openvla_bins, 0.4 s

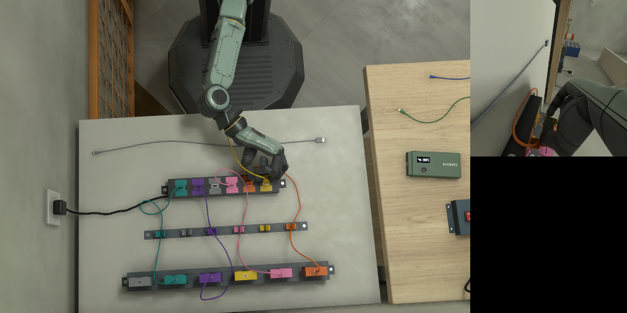R 86 69 1381, 8 96 27, 99 -5 -10, 1, tips 21 41 129, 24 68 132, 8 54 76, -14 52 68. Base. Camera 2269, 0 -20 -98

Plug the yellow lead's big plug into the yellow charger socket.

128 128 128 129 126 128 0 128 128 128 128 128 128 128 128 128 128 128 128 128 128 128
